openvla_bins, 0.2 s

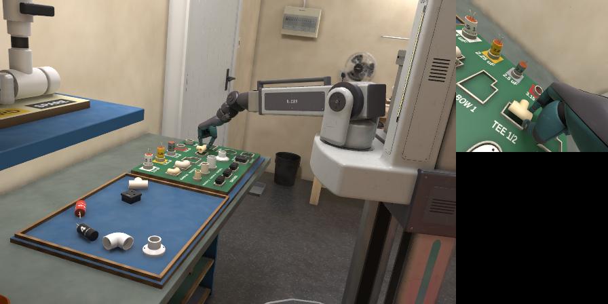R -94 -27 1628, -10 95 30, -95 -19 26, 0, tips 16 37 122, 16 66 123, 7 32 70, -8 29 64, -17 31 57. Base. Camera 1337, 11 -95 -30

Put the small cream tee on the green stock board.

129 130 128 124 126 132 0 128 128 128 128 128 128 128 128 128 128 128 128 128 128 128 128 128 128
